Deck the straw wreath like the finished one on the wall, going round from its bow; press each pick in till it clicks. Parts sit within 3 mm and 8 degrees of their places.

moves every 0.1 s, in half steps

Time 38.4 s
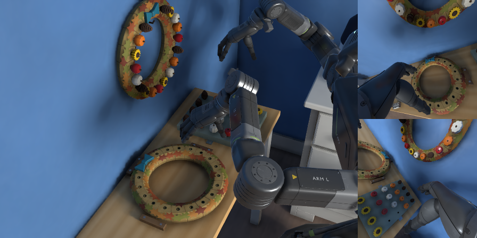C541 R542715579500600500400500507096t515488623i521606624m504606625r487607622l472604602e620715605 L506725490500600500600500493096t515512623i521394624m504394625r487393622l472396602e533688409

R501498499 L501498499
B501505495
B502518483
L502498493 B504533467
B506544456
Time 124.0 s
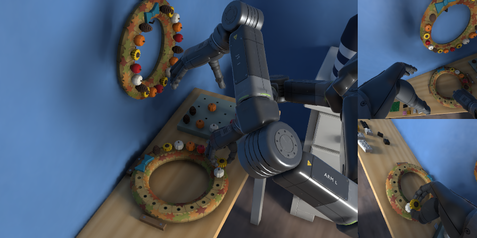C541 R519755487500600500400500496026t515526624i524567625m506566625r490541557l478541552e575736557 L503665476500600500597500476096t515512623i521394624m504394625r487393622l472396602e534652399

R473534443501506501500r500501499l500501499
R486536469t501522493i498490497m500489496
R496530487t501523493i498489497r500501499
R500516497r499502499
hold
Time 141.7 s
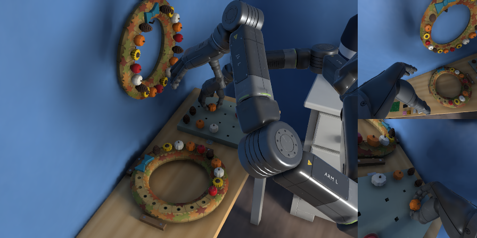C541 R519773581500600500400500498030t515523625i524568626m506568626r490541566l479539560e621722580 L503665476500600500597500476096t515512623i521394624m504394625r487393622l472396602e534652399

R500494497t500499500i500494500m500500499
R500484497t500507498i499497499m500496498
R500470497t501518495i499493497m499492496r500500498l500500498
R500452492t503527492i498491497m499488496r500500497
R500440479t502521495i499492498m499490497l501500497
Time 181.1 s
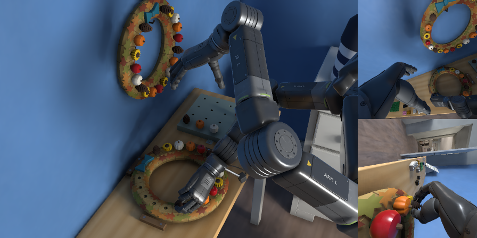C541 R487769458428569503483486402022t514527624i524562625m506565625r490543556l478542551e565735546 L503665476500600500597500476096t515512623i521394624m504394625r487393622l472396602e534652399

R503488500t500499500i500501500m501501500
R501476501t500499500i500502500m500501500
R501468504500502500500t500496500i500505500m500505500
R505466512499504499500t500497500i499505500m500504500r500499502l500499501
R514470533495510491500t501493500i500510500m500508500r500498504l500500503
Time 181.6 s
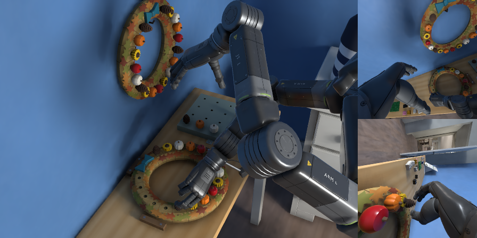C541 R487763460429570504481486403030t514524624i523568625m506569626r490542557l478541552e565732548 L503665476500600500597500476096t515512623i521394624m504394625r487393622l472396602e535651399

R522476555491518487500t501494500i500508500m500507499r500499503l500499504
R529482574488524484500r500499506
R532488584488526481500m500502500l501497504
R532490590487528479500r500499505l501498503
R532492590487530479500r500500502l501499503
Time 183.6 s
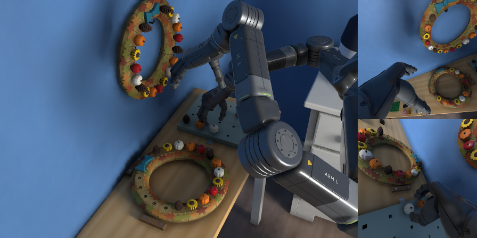C541 R518764550499600500404499472042t515518624i524575625m506575625r490541566l479539559e615714581 L503665476500600500597500476096t515512623i521394624m504394625r487393622l472396602e534652399

R505524509
R501512499
R500502497500500500500
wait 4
R502498496
hold
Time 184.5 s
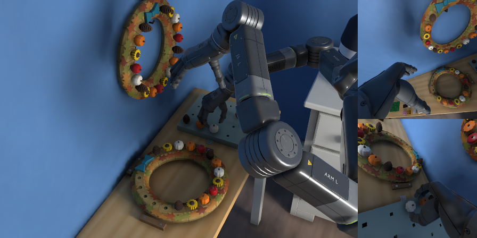C541 R518767550500600500404500472042t515518624i524575625m506575625r490541566l479539559e616715580 L503665476500600500597500476096t515512623i521394624m504394625r487393622l472396602e534651399

hold
R500496497
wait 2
R503502497
R502510496
R502520496
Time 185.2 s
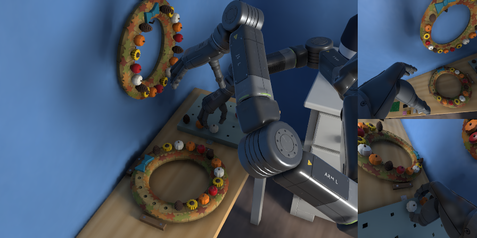C541 R518768550500600500404500472042t515518624i524575625m506575625r490541566l479539559e615716580 L503665476500600500597500476096t515512623i521394624m504394625r487393622l472396602e534651399

R502526496t500502500i500498500m500497500
R501522499t500504500i500496500m500495500
R501514499i500496500m500495500
Rt500504500i500496500m500495500
Rt500503500i500496500m500495500
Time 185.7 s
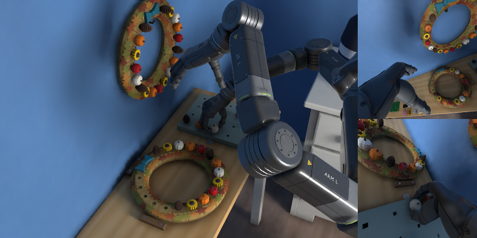C541 R519773550500600500404500472032t515522624i524570625m506569625r490541566l479539559e615717580 L503665476500600500597500476096t515512623i521394624m504394625r487393622l472396602e534651399

Rt500503500i500496500m500495500
Rt500503500i500496500m500495500
R501484499t500499500i500496500m500500499
R500468497i500496500m500501499
R500440494500498500500t500505500i500499500m500497499
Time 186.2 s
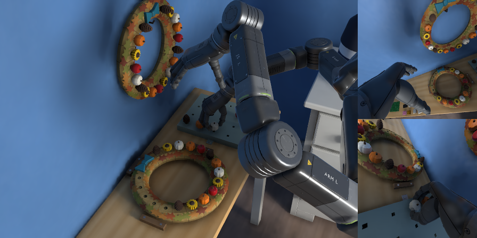C541 R518769549500600500404500472030t515521624i524565625m506567625r490541566l479539559e615716580 L503665476500600500597500476096t515512623i521394624m504394625r487393622l472396602e534651399

R498422489500496500500t501517497i499495499m500491498r500500498l500500498
R490420474500494500500t502519496i499495498r500500497l501500497
R480432456501492499500t502519495i499492498m500490497
R468450437501492499500t502519494i499491497m499490496r500500497l501501497e444494491
R459466421500492500500m499489496r500500497
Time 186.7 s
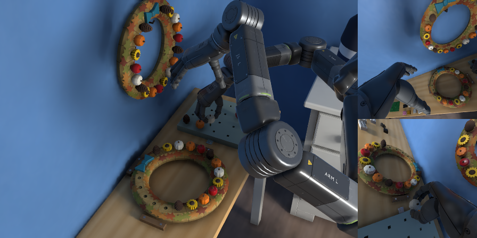C541 R513752539500600500406500466025t516525624i524566625m506565625r490541562l479540556e608714579 L503665476500600500597500476096t515512623i521394624m504394625r487393622l472396602e534651399

R455486408500490500500t501518495l500500498
R452500401500488500500r500500497l500500498
R449506398501490501500
R449508398501490501500t501519495r500500497l500501498
R450508397499490501500e416508454
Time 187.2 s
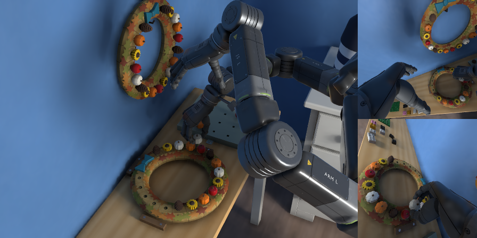C541 R500753513500600500410500457025t516525624i524565625m506565625r491540558l479540553e586717570 L503665476500600500597500476096t515512623i521394624m504394625r487393622l472396602e534651399

R452508398499490501500
R450508400500490500500t501520494r499501499l500501499
R450508400500490500500t501519495
R449508398500490503500l500501499
R452510398500488503500t501522493i498490497m500489495r500501499
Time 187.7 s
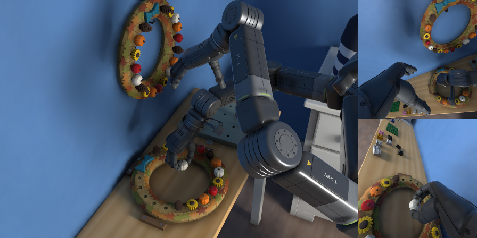C541 R487756486500600500414500449025t515525624i524565625m506565625r490541557l478542551e565720554 L503665476500600500597500476096t515512623i521394624m504394625r487393622l472396602e535651399

R450510397501488501500t501525493i498489497m500488495e435500419
R452510401500490500500t501527491i498488496m500486494r500501499e441496416
R454512407499492501500r500501499e449500416
R460518420499492501500
R473518446500494503500
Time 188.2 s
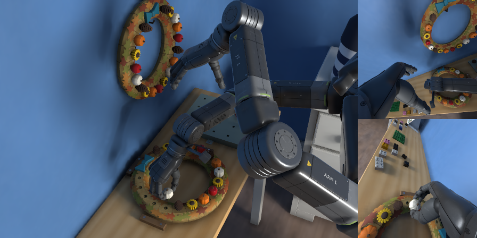C541 R475760462501600500419500441025t515525624i524565625m506565625r490543556l478542551e551720532 L503665476500600500597500476096t515512623i521394624m504394625r487393622l472396602e535651399

R487518471
R498510491
R501502499
hold
hold
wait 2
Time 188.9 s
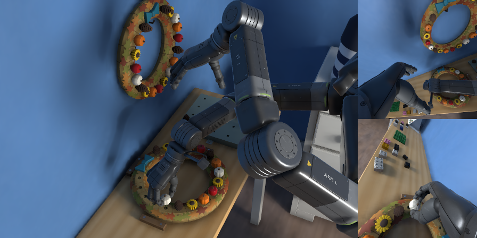C541 R474762460500600500419500441025t515525624i524565625m506565625r490543556l478542551e550721528 L503665476500600500597500476096t515512623i521394624m504394625r487393622l472396602e535651399

hold
R503498500
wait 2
R501500501
R503502503
R504506502
R503508500
R501508499
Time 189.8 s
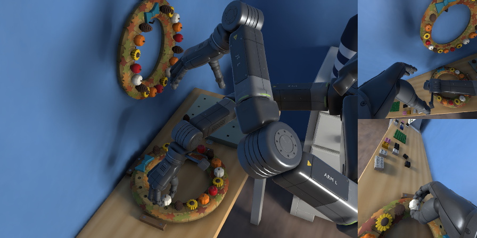C541 R474764461500600500419500441025t515525624i524565625m506565625r490543556l478542551e550722529 L503665476500600500597500476096t515512623i521394624m504394625r487393622l472396602e535651399

R501508499
R501510499
R501510499
R503510500
R503514500501500499500
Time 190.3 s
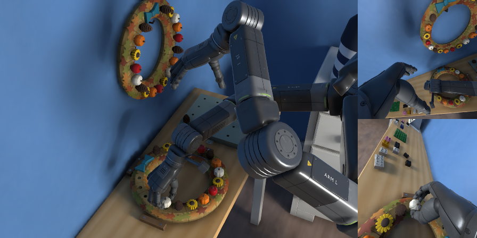C541 R474767460499600500419499441025t515525624i524565625m506565625r490543556l478542551e550724529 L503665476500600500597500476096t515512623i521394624m504394625r487393622l472396602e535651399

R503512500
R503512500
R504510502
R504512502
R504512502
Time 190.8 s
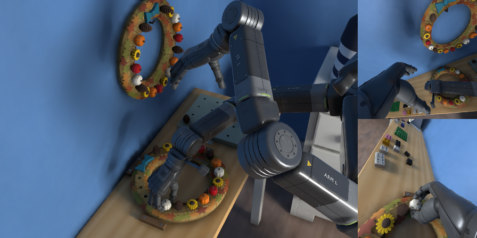C541 R474769460500600500419500441025t515526624i524565625m506565625r490543556l478542551e551725528 L503665476500600500597500476096t515512623i521394624m504394625r487393622l472396602e535651399

R504516502
R504520502
R501498501500500500500
hold
hold
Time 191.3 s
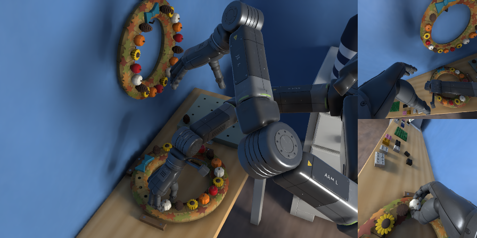C541 R474769460499600500419499441025t515526624i524565625m506565625r490543556l478542551e551725528 L503665476500600500597500476096t515512623i521394624m504394625r487393622l472396602e534651399

hold
hold
hold
R504500502t501517495i499492498m500490496
R504500502501500499500t500504499i500498499m500497499
Rt500499500i500501500m500501500
